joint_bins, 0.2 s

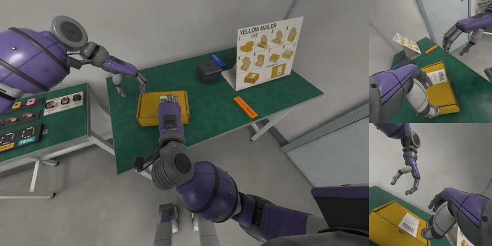R joints 26 7 -60 131 -57 -76 48, 403 35 962, 64 1 -77, 77 2 64, 52, tips 15 13 124, 21 80 126, 4 80 125, -13 80 122. L joints 90 48 -62 86 100 -77 -40, 515 173 960, -15 3 -99, -27 96 7, 53, tips 14 -13 124, 22 -81 125, 3 -81 125, -13 -80 121. Torso joints 447. Base. Head -4 59. Camera 147 -4 1316, 52 -4 -86, -7 -100 0

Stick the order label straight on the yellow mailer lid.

128 128 128 128 128 128 128 136 128 128 128 128 128 128 128 128 128 128 128 128 128 128 128 128 128 128 128 138 129 127 128 127 129 128 129 129 128 128 128 128 128 128 128 128 128 128
